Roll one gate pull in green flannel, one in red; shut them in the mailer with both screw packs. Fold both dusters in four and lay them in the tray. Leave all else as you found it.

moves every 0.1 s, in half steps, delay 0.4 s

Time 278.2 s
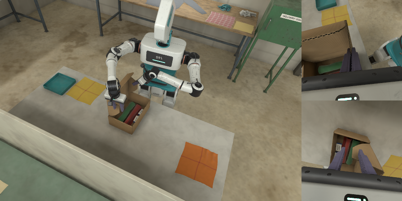C549 R464773465507599515405502531045e452709529 L485777533443575535553501585002e595737485

R524524489 L518520491512500526500
R521522492 L515520494510500523500
R515518494 L512516496508498517500
R508510497 L504510499504498509500
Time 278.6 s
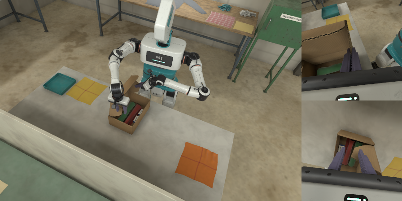C549 R469777462507599515405502531045e455711527 L489780531433563540553503585002e607746487

L498504501501500504500
L497502502
hold
hold
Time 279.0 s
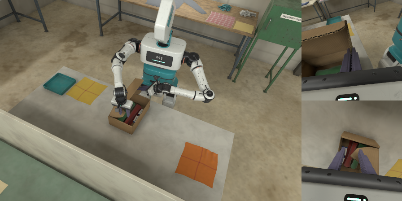C549 R473782460507599514405502531045e459715525 L493784529424548544552505585002e619758494

hold
hold
hold
hold
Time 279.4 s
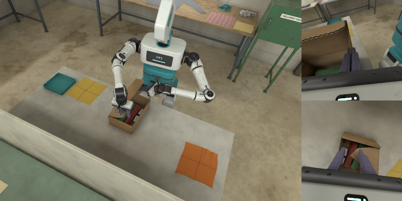C549 R474782460507599514405502531045e459715525 L493784529424547544552505585002e619758494

hold
hold
hold
hold
